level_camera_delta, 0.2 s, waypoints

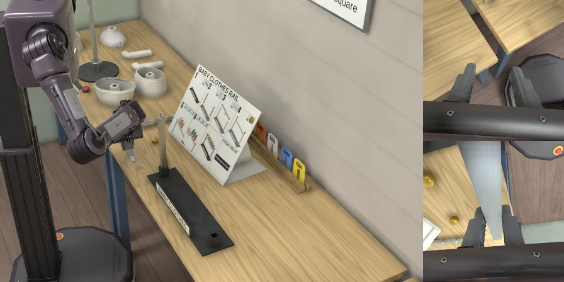R -309 1293 1864, -7 91 42, -96 6 -29, 19. L -556 1254 2218, 63 77 -10, -15 -1 -99, 44. Base. Camera 1430, 0 56 83, 100 0 0

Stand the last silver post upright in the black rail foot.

R510483448495500497481 L500500500 B500500500
